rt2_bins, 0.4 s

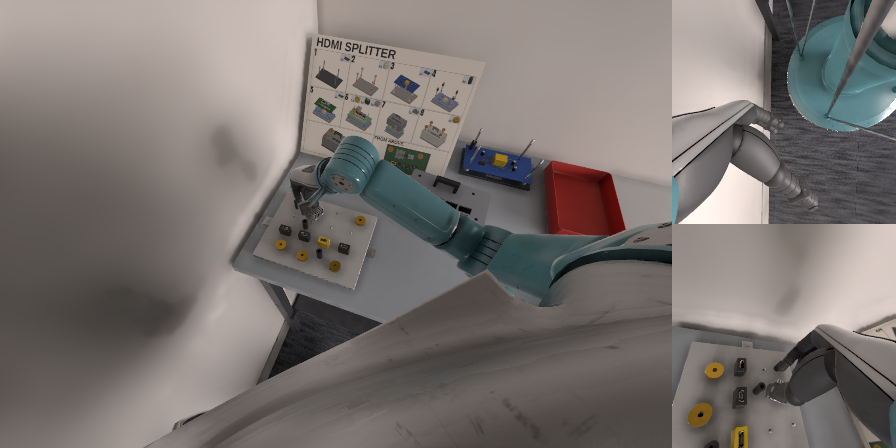R 463 -121 937, -2 14 -99, 99 17 0, 12, tips 15 28 125, 15 66 125, 7 43 74. L -22 257 596, -71 0 -70, -70 3 71, 96, tips 15 12 123, 21 -106 124, 4 -106 125. Base. Head -26 57. Camera 106 -30 1430, 49 -23 -84, -43 -90 0

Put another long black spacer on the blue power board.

0 125 130 104 128 128 128 224 128 128 128 128 128 128 128 128 128 128 128 128 128 128 128 0 128 128 128 128 128 128 128 128 128 128 128 128 128 128
